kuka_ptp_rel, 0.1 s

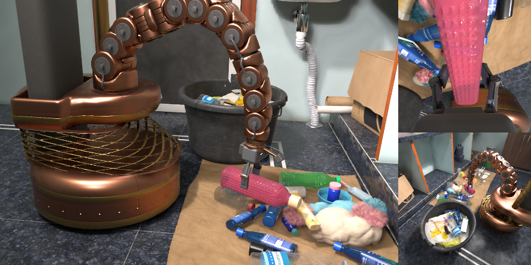R joints 14 22 3 22 -5 9 13, 547 -150 180, -5 3 -100, -47 -88 0, 65. Torso joints 111. Camera 498 -1346 808, -10 93 -36, 99 11 2

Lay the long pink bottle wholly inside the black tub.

PTP_REL {A1 -0.99, A2 -0.89, A3 -0.52, A4 0.85, A5 0.96, A6 -0.26, A7 1.74}
GRIP(61.4)
